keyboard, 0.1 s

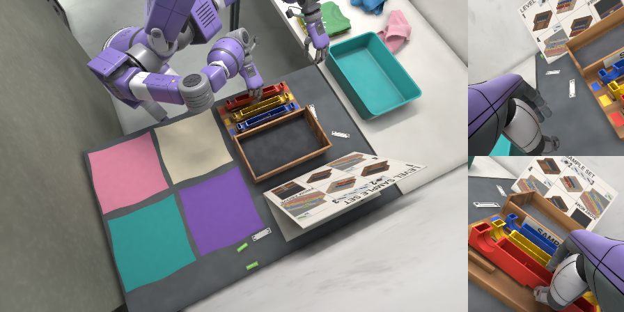R 119 878 563, 9 98 -15, 47 -18 -86, 8, tips 18 32 123, 16 64 125, 6 45 63, -10 43 55. L 338 800 689, 5 100 -7, -56 8 82, 30, tips 15 -24 124, 21 -70 125, 5 -69 126, -12 -69 122. Base. Camera 933, 4 95 32, 100 -4 0

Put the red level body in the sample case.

R> w1 x8 thumb -2 0 1 L> x1
